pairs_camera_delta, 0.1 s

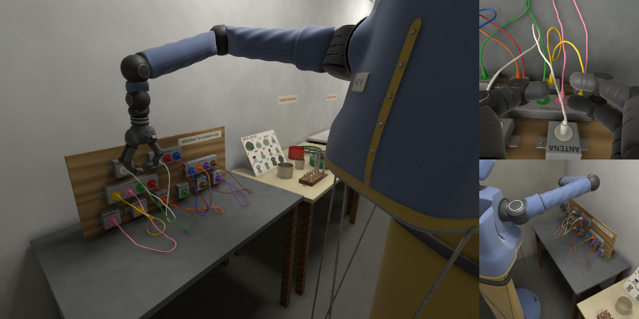R -365 39 896, -8 92 38, -65 24 -72, 22, tips 0 -23 159, 15 22 160, -15 21 160. Base. Camera 610, 0 -95 -31

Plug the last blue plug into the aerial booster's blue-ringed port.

position x=+62 y=+9 z=-11 rotation rx=-1.3 ry=+1.5 rz=-1.3 thumb thumb_x=+0 thumb_y=+0 thumb_z=+0 index index_x=+0 index_y=+0 index_z=+0 middle middle_x=+0 middle_y=+0 middle_z=+0 | base forward=+0 left=+0 turn_left=+0.0
